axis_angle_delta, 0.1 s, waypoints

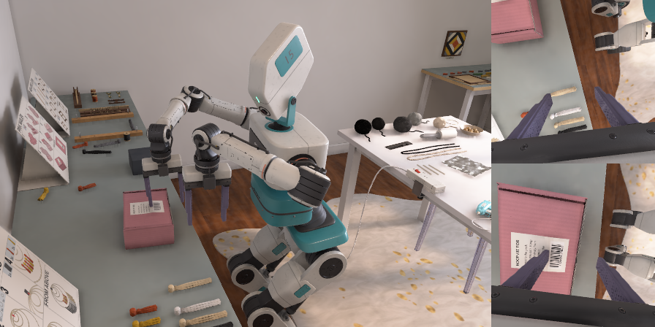R 471 -5 100, -6 0 -100, -100 2 6, 98. L 381 276 201, 0 0 -100, -100 0 0, 88. Base. Camera 577 1277 907, -26 -85 -46, -96 27 4

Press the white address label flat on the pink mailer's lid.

right position: -0.1 -0.3 2.0; rotation: 0.34 0.92 0.22 0.8
left position: -0.1 -0.1 0.1; rotation: -0.25 -0.17 -0.95 0.8
base: 0.0 0.0 0.0
